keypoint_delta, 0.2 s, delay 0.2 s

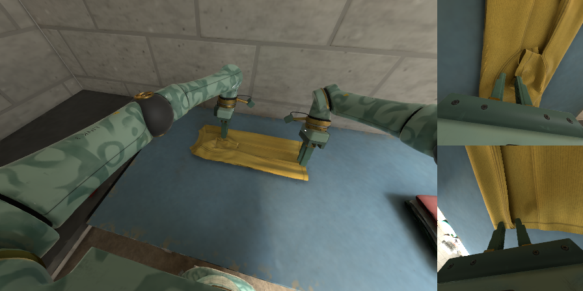R 296 443 315, -12 90 -41, 23 43 88, 23. L 24 441 449, -5 98 -21, -23 -21 -95, 21. Base. Camera 1298, 0 76 65, 100 0 0

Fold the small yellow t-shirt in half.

R502479503505514521508507533 L501478501503506514506501525 B500500500
